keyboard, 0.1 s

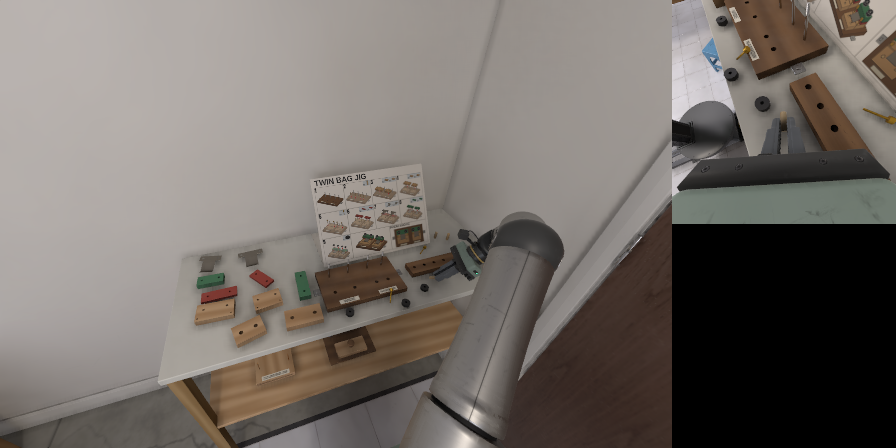R 329 646 600, -68 73 3, 5 0 100, 9. Base. Camera 676, 0 59 81, 100 0 0

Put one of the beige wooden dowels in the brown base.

> a15 r13 w6 e1 l4 x9
